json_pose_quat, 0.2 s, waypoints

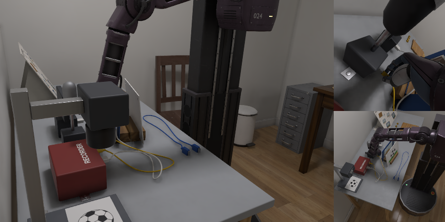R -20 -571 44, 0 3 -100, -100 -8 0, 6, tips 13 29 104, 18 48 105, 3 48 105, -10 42 102, -23 44 92. Base. Camera 819 -773 445, -81 47 -35, 48 87 4
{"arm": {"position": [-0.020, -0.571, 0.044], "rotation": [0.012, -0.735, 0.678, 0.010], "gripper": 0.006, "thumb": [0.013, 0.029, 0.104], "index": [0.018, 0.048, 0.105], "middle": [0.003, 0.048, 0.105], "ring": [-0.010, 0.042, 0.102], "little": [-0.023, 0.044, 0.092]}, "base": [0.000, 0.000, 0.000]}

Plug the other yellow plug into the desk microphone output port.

{"arm": {"position": [-0.020, -0.576, 0.044], "rotation": [0.012, -0.735, 0.678, 0.011], "gripper": 0.000, "thumb": [0.014, 0.048, 0.097], "index": [0.017, 0.037, 0.101], "middle": [0.004, 0.042, 0.102], "little": [-0.023, 0.043, 0.092]}}
